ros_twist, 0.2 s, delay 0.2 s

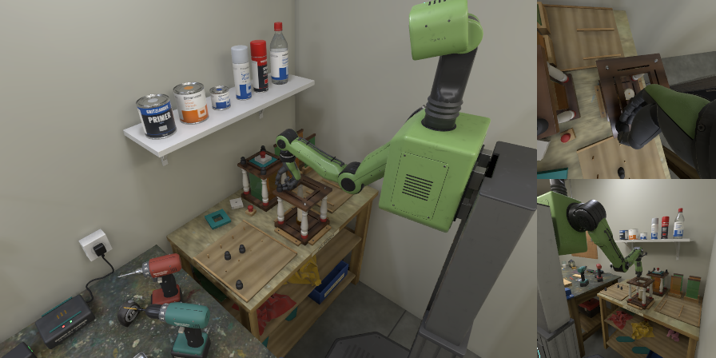R 593 -173 240, 47 33 -82, -67 -46 -58, 20, tips 15 28 124, 24 61 125, 7 65 125, -10 41 60. Base. Camera -51 728 1067, 50 -64 -58, -81 -59 -5

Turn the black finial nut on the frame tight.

twist: {linear: {x: -0.001, y: -0.001, z: 0.000}, angular: {x: 0.02, y: 0.01, z: -0.05}}
gripper: {position: 0.005}
thumb: {thumb_x: 0.000, thumb_y: 0.000, thumb_z: 0.000}
index: {index_x: 0.000, index_y: 0.000, index_z: 0.000}
middle: {middle_x: 0.000, middle_y: 0.000, middle_z: 0.000}
ring: {ring_x: 0.000, ring_y: 0.000, ring_z: 0.000}
cmd_vel: {linear: {x: 0.000, y: 0.000}, angular: {z: 0.00}}
